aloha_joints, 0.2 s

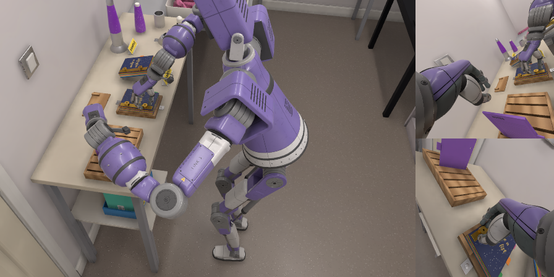R joints 88 57 -93 123 39 -52 51, 438 -122 909, 0 -1 -100, 87 50 0, 25, tips 15 27 124, 24 67 126, 6 67 125, -10 40 65. L joints 63 56 -40 107 95 -44 -28, 518 127 1056, 24 -39 -89, -47 75 -46, 13, tips 15 -33 124, 24 -61 125, 7 -61 125, -10 -40 66. Torso joints 476. Base. Camera 27 939 2012, 8 -64 -77, -99 -15 2
[1.108, 0.978, -0.706, 1.875, 1.659, -0.775, -0.495, 0.14, 0.015, -0.033, 0.124, 0.024, -0.061, 0.125, 0.007, -0.061, 0.125, -0.010, -0.040, 0.066, 1.543, 0.993, -1.626, 2.153, 0.683, -0.916, 0.892, 0.26, 0.015, 0.027, 0.124, 0.024, 0.067, 0.126, 0.006, 0.067, 0.125, -0.010, 0.040, 0.065, 0.476, 0.000, 0.000, 0.000]

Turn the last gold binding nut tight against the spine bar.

[1.108, 0.978, -0.706, 1.875, 1.659, -0.776, -0.495, 0.14, 0.015, -0.033, 0.124, 0.024, -0.061, 0.125, 0.006, -0.060, 0.125, -0.010, -0.040, 0.066, 1.693, 1.013, -1.772, 2.047, 1.053, -0.653, 0.342, 0.26, 0.015, 0.027, 0.124, 0.024, 0.067, 0.126, 0.006, 0.067, 0.125, -0.010, 0.040, 0.065, 0.476, 0.000, 0.000, 0.000]
